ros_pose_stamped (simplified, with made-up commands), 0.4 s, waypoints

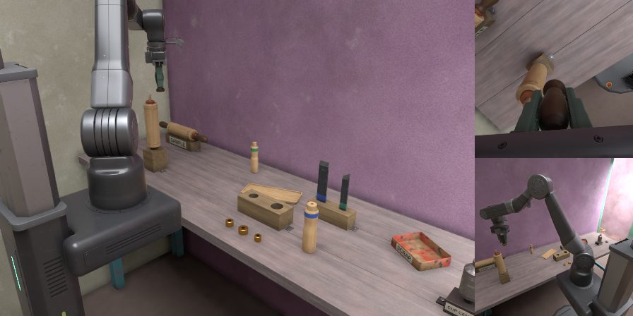R 479 393 368, 0 -1 -100, -50 -87 1, 29. Base. Camera -382 -884 676, 65 66 -38, 71 -71 -1
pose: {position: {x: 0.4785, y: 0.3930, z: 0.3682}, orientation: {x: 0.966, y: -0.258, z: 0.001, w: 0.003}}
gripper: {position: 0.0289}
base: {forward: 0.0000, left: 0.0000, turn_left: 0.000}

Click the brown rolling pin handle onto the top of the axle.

pose: {position: {x: 0.4749, y: 0.4381, z: 0.3679}, orientation: {x: 0.966, y: -0.257, z: 0.000, w: 0.000}}
gripper: {position: 0.0000}
base: {forward: 0.0000, left: 0.0001, turn_left: 0.000}
